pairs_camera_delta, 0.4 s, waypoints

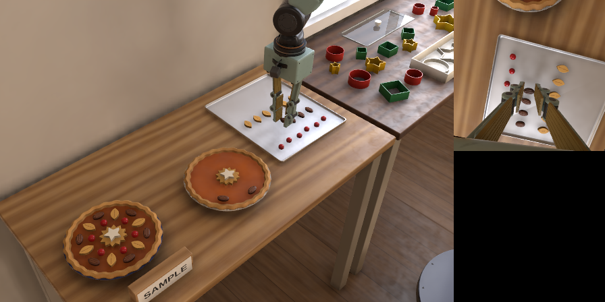R 175 -108 1532, 1 74 67, -74 -45 50, 29. Camera 998, -1 -74 -67

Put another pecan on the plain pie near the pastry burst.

position x=-25 y=-1 z=-73 rotation rx=+0.1 ry=+5.2 rz=+4.7 grip=-1
